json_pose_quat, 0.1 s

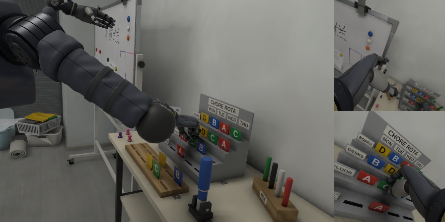R 596 -376 102, 36 -17 -92, 73 -56 39, 0, tips 15 38 125, 25 53 126, 7 54 126, -10 43 56, -22 42 51. L 580 111 539, 25 -83 -49, -97 -20 -15, 96, tips 15 12 123, 21 -106 124, 4 -106 125, -13 -107 122, -28 -104 102. Base. Camera -267 -816 468, 81 53 -26, 56 -82 7
{"right": {"position": [0.596, -0.376, 0.102], "rotation": [0.159, 0.875, 0.440, 0.124], "gripper": 0.000, "thumb": [0.015, 0.038, 0.125], "index": [0.025, 0.053, 0.126], "middle": [0.007, 0.054, 0.126], "ring": [-0.010, 0.043, 0.056], "little": [-0.022, 0.042, 0.051]}, "left": {"position": [0.580, 0.111, 0.539], "rotation": [0.265, 0.646, -0.573, 0.430], "gripper": 0.096, "thumb": [0.015, 0.012, 0.123], "index": [0.021, -0.106, 0.124], "middle": [0.004, -0.106, 0.125], "ring": [-0.013, -0.107, 0.122], "little": [-0.028, -0.104, 0.102]}, "base": [0.000, 0.000, 0.000]}

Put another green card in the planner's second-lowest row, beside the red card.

{"right": {"position": [0.594, -0.374, 0.106], "rotation": [0.159, 0.875, 0.441, 0.123], "gripper": 0.004, "thumb": [0.015, 0.034, 0.124], "index": [0.025, 0.056, 0.126], "middle": [0.007, 0.058, 0.125], "ring": [-0.011, 0.042, 0.056], "little": [-0.021, 0.041, 0.051]}}
